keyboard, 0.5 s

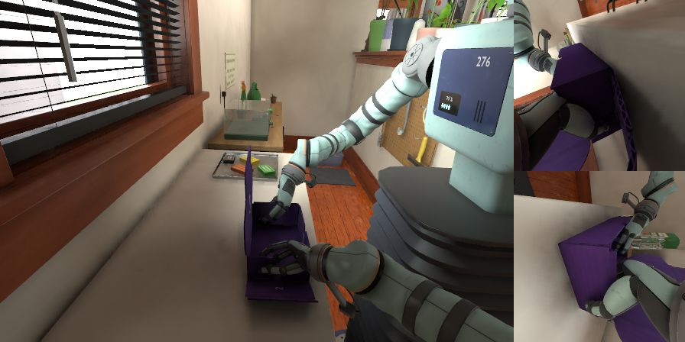R 32 392 614, -66 75 7, -6 5 -100, 22, tips 12 22 104, 17 55 104, 3 58 104. L 24 394 428, -88 47 1, 2 5 -100, 0, tips 12 -35 104, 18 -44 105, 1 -44 105. Base. Camera 424, 1 40 92, 100 -2 0

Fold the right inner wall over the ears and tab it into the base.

R> d1 f5 w6 k2 j3 x22 thumb 1 8 -3 index 0 -7 -2 middle 0 -3 -1
